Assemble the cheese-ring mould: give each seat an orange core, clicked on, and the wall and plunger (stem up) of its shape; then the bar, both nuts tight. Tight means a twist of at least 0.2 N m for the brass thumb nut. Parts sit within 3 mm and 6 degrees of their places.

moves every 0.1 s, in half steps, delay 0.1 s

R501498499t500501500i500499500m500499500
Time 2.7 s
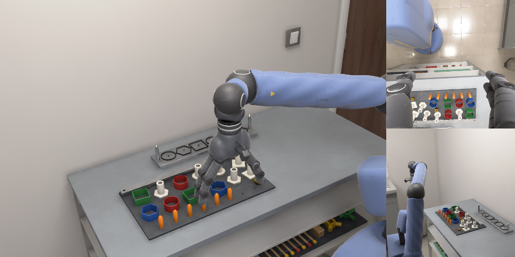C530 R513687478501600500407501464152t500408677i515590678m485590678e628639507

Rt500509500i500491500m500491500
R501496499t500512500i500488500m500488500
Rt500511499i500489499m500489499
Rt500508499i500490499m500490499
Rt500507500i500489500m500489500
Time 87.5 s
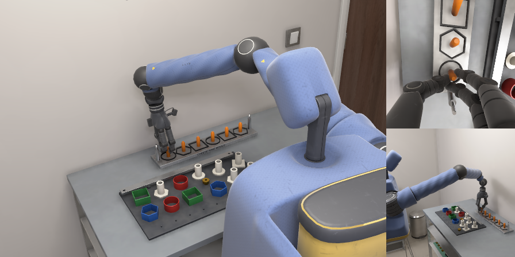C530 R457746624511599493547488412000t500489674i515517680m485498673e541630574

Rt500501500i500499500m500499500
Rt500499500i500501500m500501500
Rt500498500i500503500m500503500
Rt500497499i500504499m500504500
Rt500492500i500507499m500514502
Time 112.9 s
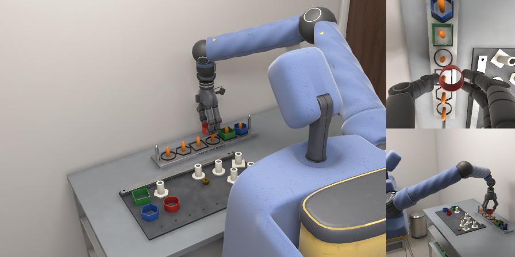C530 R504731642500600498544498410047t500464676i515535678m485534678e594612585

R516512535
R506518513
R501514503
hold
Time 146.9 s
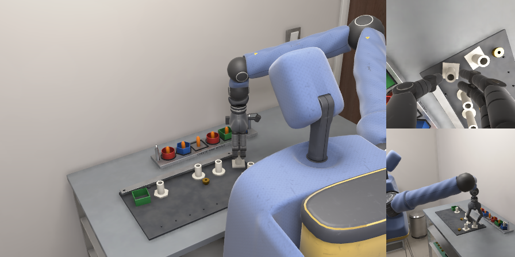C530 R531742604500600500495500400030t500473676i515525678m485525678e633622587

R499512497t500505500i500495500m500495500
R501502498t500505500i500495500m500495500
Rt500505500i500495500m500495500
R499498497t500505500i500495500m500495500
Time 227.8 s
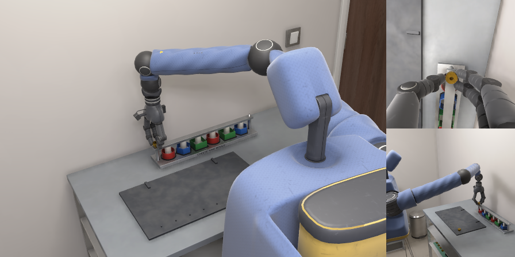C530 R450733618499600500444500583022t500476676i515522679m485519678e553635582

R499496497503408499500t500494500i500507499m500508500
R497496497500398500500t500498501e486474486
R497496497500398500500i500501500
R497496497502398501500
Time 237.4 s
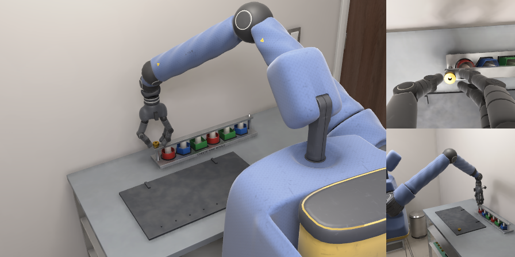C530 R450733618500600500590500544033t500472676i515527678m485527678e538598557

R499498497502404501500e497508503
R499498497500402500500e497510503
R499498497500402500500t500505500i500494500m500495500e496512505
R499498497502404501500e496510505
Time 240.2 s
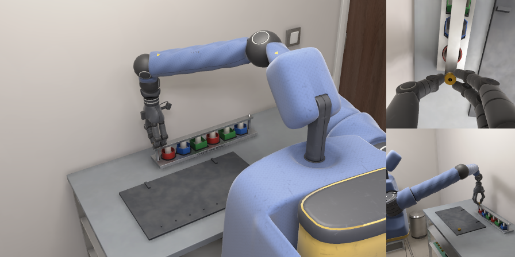C530 R449734618499600500535500406016t500477676i515516677m485515678e552628580

R506498500498602499500e496534509
R505498498499600497500
R505498498499600497500
R505498498500600500500
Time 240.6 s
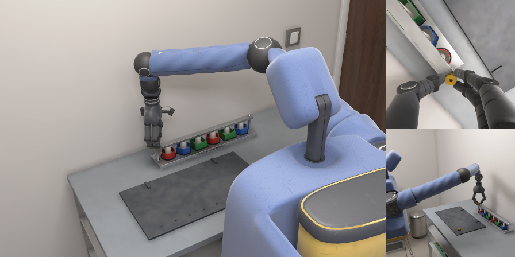C530 R449734618499600500461500408016t500478676i515516677m485517678e552635582

R505498498500598500500e498524506
R503498497499596497500e490516498
R502498496499596497500t500507498i500493498e491510496
R502498496500596500500i500492497m500489497e492506499
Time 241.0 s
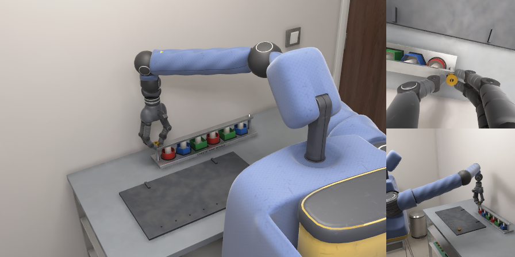C530 R449734618499600500410499457016t500479676i515517678m485519678e553638583

R503498497500594500500e492504499
R503498499498594499500e493504497
R503498499498594499500e488506497
R503498499499596497500e489504496
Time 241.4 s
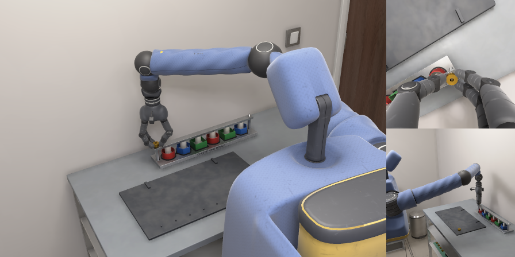C530 R449734618499600500402499517016t500480676i515518678m485518679e553638583

R503498499501596498500e493504497
R503498499500596500500e494506500
R503498499500588500500t500505498i500493498m500492497e494502498
R502498501500552500500t500502499i500498499m500498499
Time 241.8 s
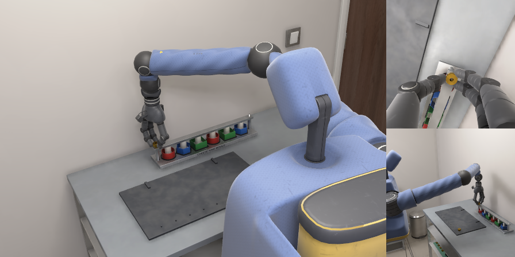C530 R449734618499600500442500582016t500479676i515518678m485517678e553638583

R503498499500514500500t500499500i500501500m500501500e493492495
R504496500t500499500i500503500m500503500
R503494499500490500500t500497500i500503500m500504500
R501494498500456500500t500496500i500503500m500505500
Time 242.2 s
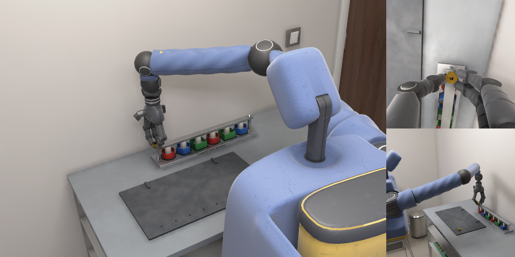C530 R450734618499600500448500585020t500477676i515521679m485519678e553636582

R497496497503418499500t500494500i500506499m500508500e486480488
R497496497503400499500t500496500i500506499
R497496497502398501500e486474488
R497498497500398500500i500501500
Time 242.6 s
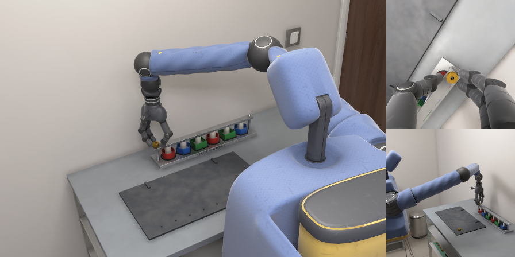C530 R450733618500600500409500542033t500472676i515527678m485526678e552632581

R499496497500398500500
R499498497502398501500e487472484
R499496497502398501500
R500496496502396501500
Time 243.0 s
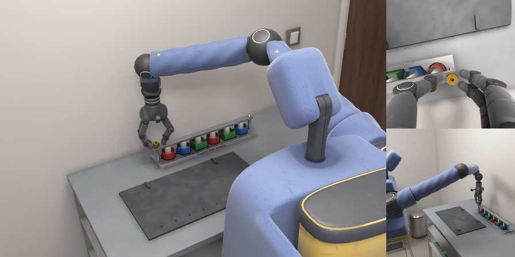C530 R450733618500600500406500467033t500472676i515528678m485527678e551625578

R499496497502394501500e484468481
R499498497502392501500
R497496497502390501500
R499498497502390501500e478468474
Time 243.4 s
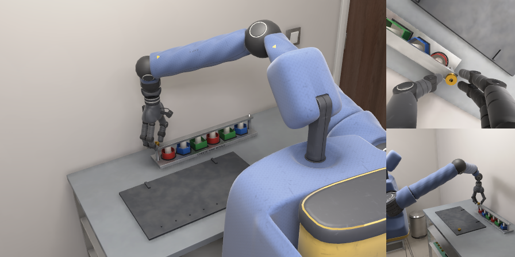C530 R450733618499600500457500409033t500472676i515528678m485527678e549616573

R499496497502388501500
R499496497502388501500
R500496496502390501500
R499496497502390501500
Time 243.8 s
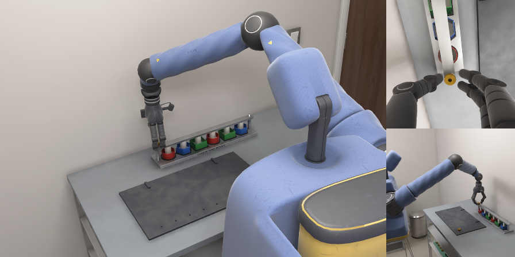C530 R450733618499600500547500412033t500472676i515528678m485527678e545606566

R499498497502388501500e467470463
R499498497502390501500
R498496495502396501500
R499496497502402501500e483492484
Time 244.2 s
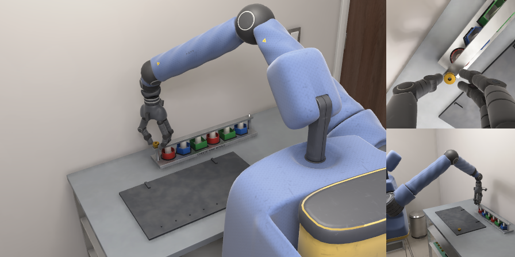C530 R450733618500600500597500474033t500472676i515528678m485527678e539598558

R499496497502404501500e492504499
R502498501502404501500e496510505
R501500498500404500500e496512505
R499498497500404500500e496510505
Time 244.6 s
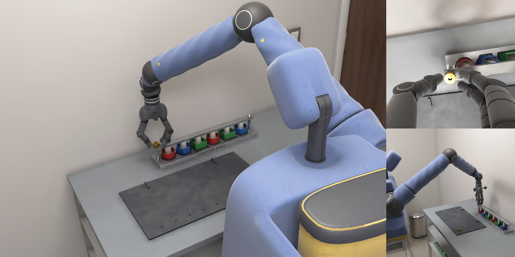C530 R450733618500600500590500544033t500472676i515528678m485527678e538598557

R499498497502404501500e496510505
R499498497502402501500e497510503
R500498496502402501500t500503500i500496500m500495499e497508503
R499496497502404501500t500504500m500494499e496510505
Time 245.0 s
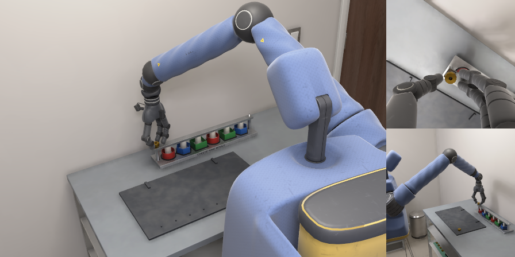C530 R450733618499600500546500589033t500472676i515527678m485527678e539598557

R501496498503406499500t500504500i500496500m500495500e496512505
R501500498501432498500t500504500i500496500m500496500
R499502497500470500500t500504500i500496500m500496500
R499500497500494500500t500501500i500496500m500495500
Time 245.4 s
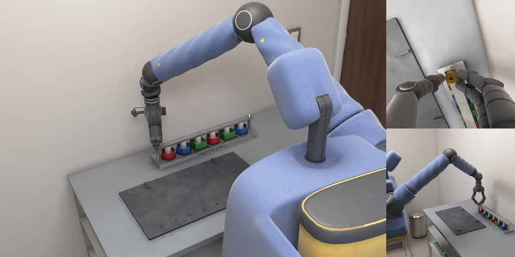C530 R450734618500600500491500600023t500476676i515522678m485521678e538598557

Rt500499500i500496500m500496500
Ri500499500m500496500
Ri500501500m500495500
R499498497500502500500
R499498497500532500500i500499500m500500499
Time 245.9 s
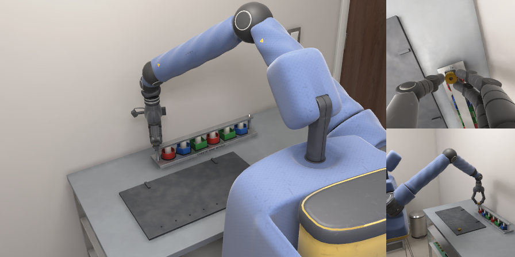C530 R450734618500600500490500600020t500475677i515521678m485516678e538598557

R499498497500574500500t500504499i500497499m500498499
R501500498500600500500t500507498i500494498m500496498
R501498498500608500500t500507498m500495498
R501498498498610499500t500507497i500495498m500495498e522556548
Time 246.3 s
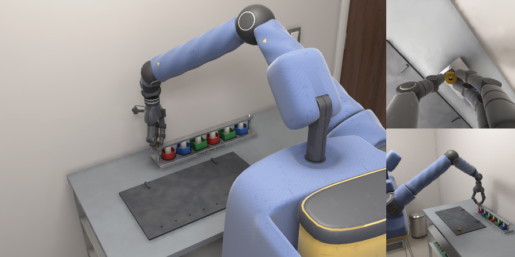C530 R450734618499600500544500590018t500477676i515519677m485515678e543603563

R498498499498608499500t500508497i500495498m500495498
R500498500498608499500t500509497i500494498
R500496500500608500500i500495499
R502498501500608500500m500496499
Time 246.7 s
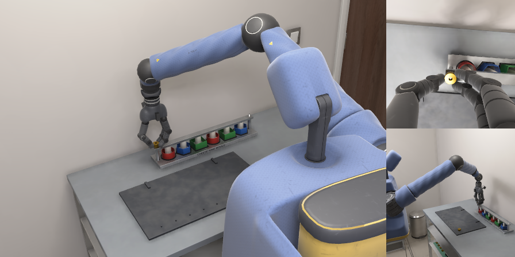C530 R449734618499600500592501539017t500477676i515518677m485514677e547611570

R502496501499608497500
R504498502499608497500
R502498501500608500500
R504498502500606500500
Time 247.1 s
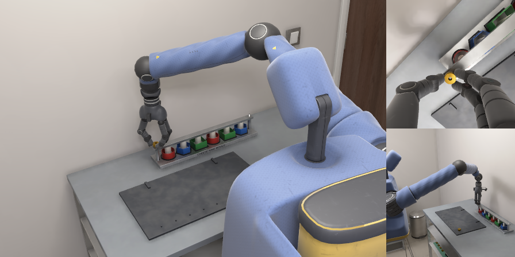C530 R449734617499600500592500461016t500476676i515517677m485513677e549620575

R506498500498604499500
R506498500499590497500e494522504
R506498500499572497500e488496493
R506496500501558498500e488480487
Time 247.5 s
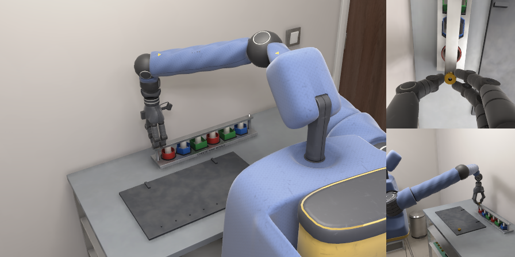C530 R449734618499600500535500406016t500476676i515517677m485514677e551626578

R506498500500554500500e489488491
R507498499500554500500
R507498499500554500500e495510502
R507498499501554498500e491500496
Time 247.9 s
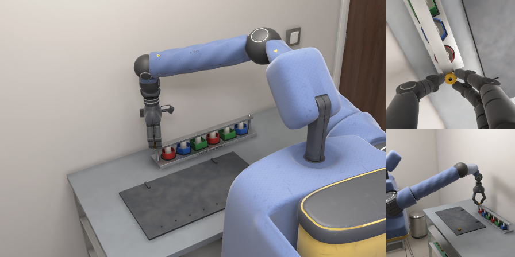C530 R449734618499600500500500400016t500477676i515517677m485514678e551624578

R505498498499554497500
R505498498498554499500e495512502
R504498500500554500500e494502498
R503498499500554500500t500509497i500494498m500492497e493502497
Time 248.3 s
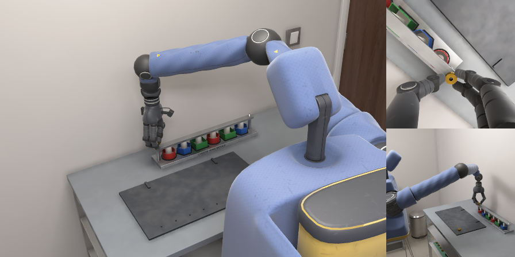C530 R449734618499600500455499410016t500478676i515518678m485515678e551624578

R501498498500554500500e492506499
R501498498500552500500e491500496
R499498497501552498500
R499496497501554498500e491516501
